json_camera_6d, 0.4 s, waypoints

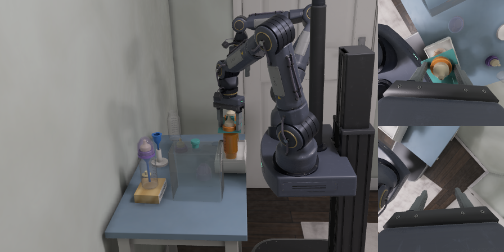R 243 -249 1856, 7 92 38, -61 -26 75, 70. L 155 -2 1523, 6 92 38, -80 -18 57, 68. Base. Camera 1571, -7 -92 -38
{"right": {"position": [0.243, -0.249, 1.856], "rotation": [-0.791, 0.281, -0.543, -0.608, -0.264, 0.749], "gripper": 0.070}, "left": {"position": [0.155, -0.002, 1.523], "rotation": [-0.594, 0.341, -0.729, -0.802, -0.178, 0.570], "gripper": 0.068}, "base": [0.000, 0.000, 0.000]}

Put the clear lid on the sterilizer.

{"right": {"position": [0.244, -0.249, 1.856], "rotation": [-0.791, 0.282, -0.543, -0.608, -0.265, 0.748], "gripper": 0.070}, "left": {"position": [0.141, -0.037, 1.492], "rotation": [-0.614, 0.335, -0.715, -0.786, -0.187, 0.589], "gripper": 0.068}, "base": [0.000, 0.000, 0.000]}
